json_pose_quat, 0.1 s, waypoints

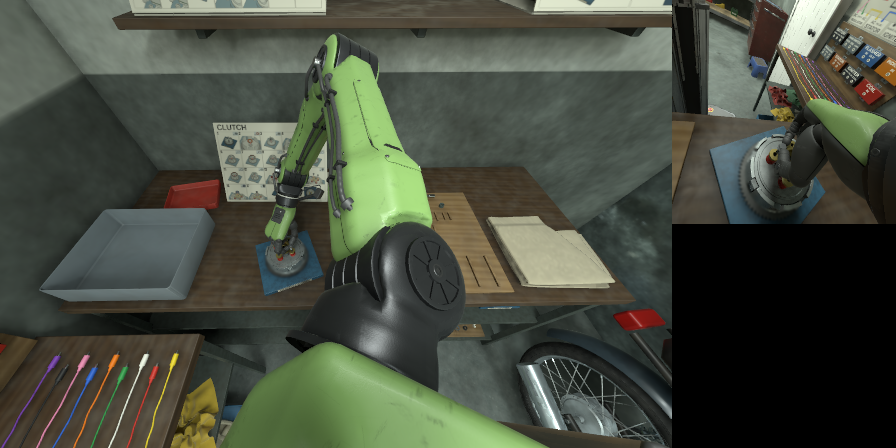R 357 -340 109, -10 5 -99, 12 99 4, 1, tips 17 34 107, 19 56 108, 7 44 65, -10 42 58. Base. Head -66 52. Camera 81 -69 688, 25 -56 -79, -91 -41 0
{"arm": {"position": [0.357, -0.340, 0.109], "rotation": [0.051, -0.058, -0.997, -0.024], "gripper": 0.001, "thumb": [0.017, 0.034, 0.107], "index": [0.019, 0.056, 0.108], "middle": [0.007, 0.044, 0.065], "ring": [-0.010, 0.042, 0.058]}, "base": [0.000, 0.000, 0.000], "head": [-1.153, 0.909]}

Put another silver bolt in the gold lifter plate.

{"arm": {"position": [0.357, -0.340, 0.103], "rotation": [0.055, -0.053, -0.997, -0.026], "gripper": 0.000, "thumb": [0.017, 0.037, 0.105], "index": [0.019, 0.051, 0.105], "ring": [-0.010, 0.041, 0.058]}, "head": [-1.146, 0.909]}
